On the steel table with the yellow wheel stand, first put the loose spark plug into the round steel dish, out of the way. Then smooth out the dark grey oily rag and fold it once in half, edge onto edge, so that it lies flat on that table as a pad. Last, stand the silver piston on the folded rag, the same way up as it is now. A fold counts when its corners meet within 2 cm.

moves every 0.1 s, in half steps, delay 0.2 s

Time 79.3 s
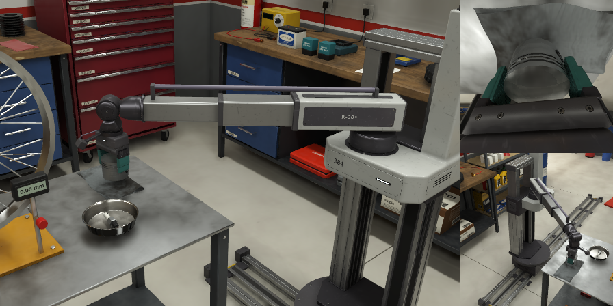C525 R406675599500600500423500564078e432626598

hold
hold
R500500500
R500504500e498506501
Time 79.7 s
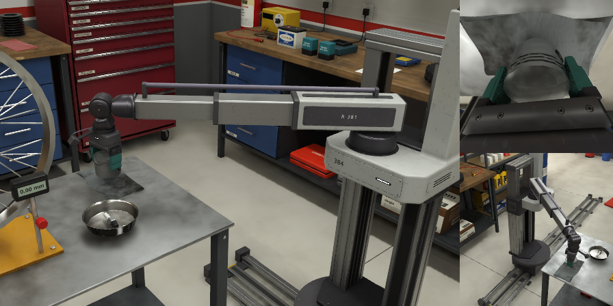C525 R405675599500600500423500564078e430626599

R500516500e500520500
R500532500e500532500
R500538500e500540500
R500530500e500532500
Re500516500
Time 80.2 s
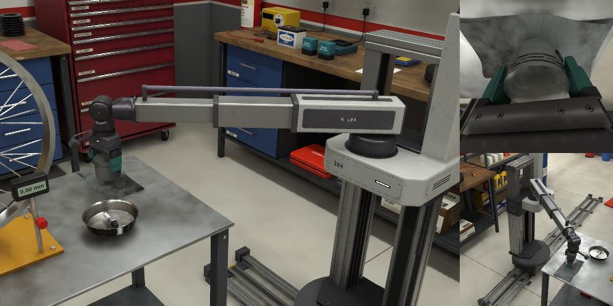C525 R405679599500600500423500564078e430631600

hold
hold
hold
R500500500500500500516
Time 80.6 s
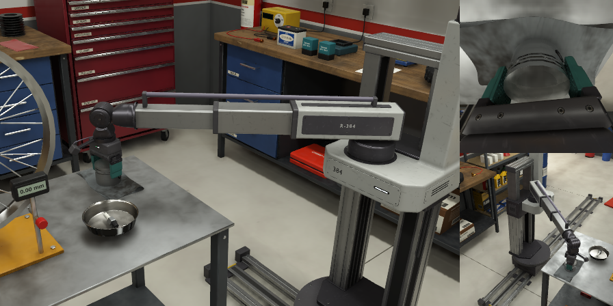C525 R405682599500600500423500564078e430633600

R502502499
hold
hold
hold
hold
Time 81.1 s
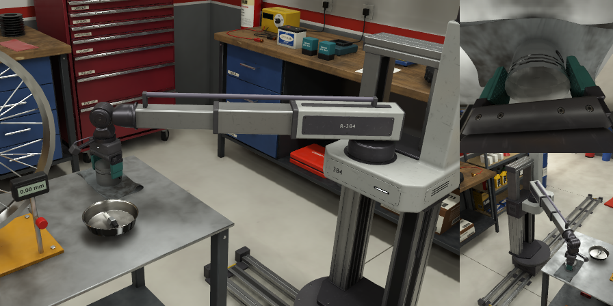C525 R405682599500600500423500564092e430633599

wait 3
R500496500
R498484501e498484501
R500468500e498468501
R500454500e500458500
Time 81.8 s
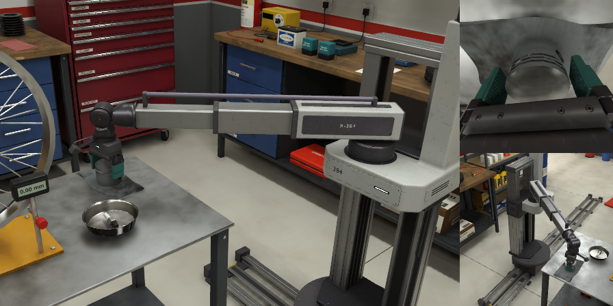C525 R405680599500600500423500564094e430632599

R500442500e500452500
R500440500e500452500
R500440500e500454500
R500440500e500454500
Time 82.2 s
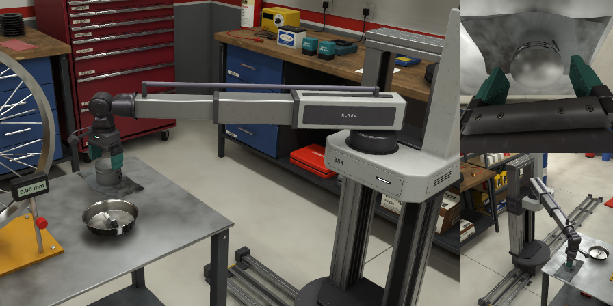C525 R405670599500600500423500564094e430622599

R500442500e500454500
R500446500e500454500
R500456500e500456500
R500474500e500474500
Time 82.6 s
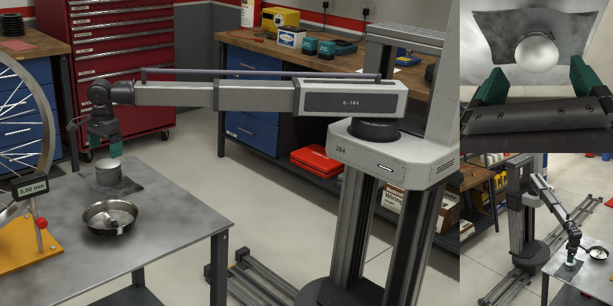C525 R405661599500600500423500564094e430612599

hold
hold
hold
hold
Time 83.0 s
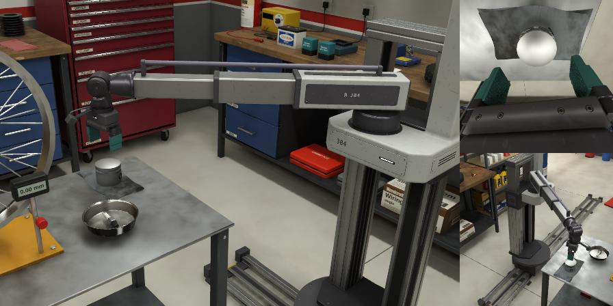C525 R405658599500600500423500564094e430609599

hold
hold
hold
hold
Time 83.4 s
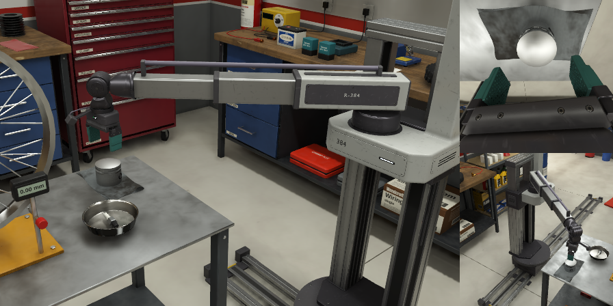C525 R405658599500600500423500564094e430609599

hold
hold
hold
hold
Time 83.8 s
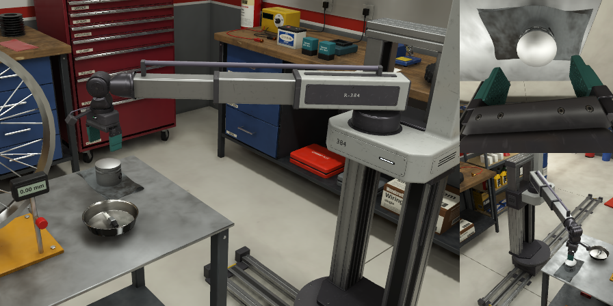C525 R405658599500600500423500564094e430609599

done
